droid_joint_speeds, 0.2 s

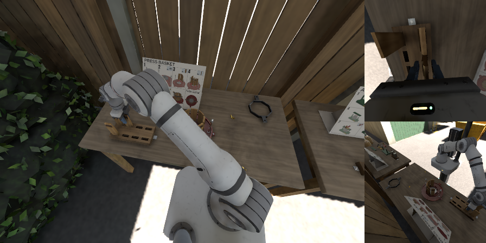R joints -62 56 71 1 52 -31, 373 595 110, 0 1 -100, 100 4 0, 32. Torso joints 565. Base. Camera -7 166 784, 54 12 -83, 22 -98 0

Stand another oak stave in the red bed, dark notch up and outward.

[0.00, 0.00, 0.00, 0.00, 0.00, 0.00, 1.00, 0.000, 0.000, 0.000, 0.00]
